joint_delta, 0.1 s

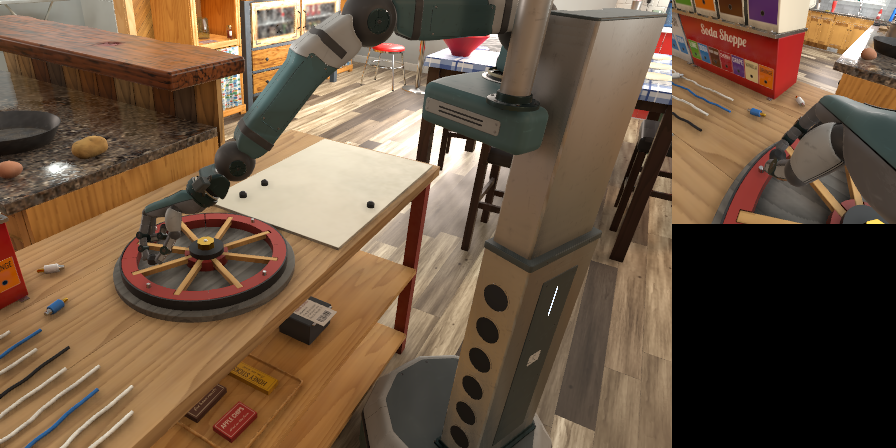R joints -72 82 60 -10 48, 260 733 94, -33 45 -83, 81 58 0, 6, tips 16 32 124, 15 62 125, 7 45 63. Torso joints 839. Base. Camera -560 927 617, 69 -53 -49, -58 -81 5

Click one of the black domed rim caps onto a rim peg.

R487555414527502494t501514496i502486495m500500500 B500500500
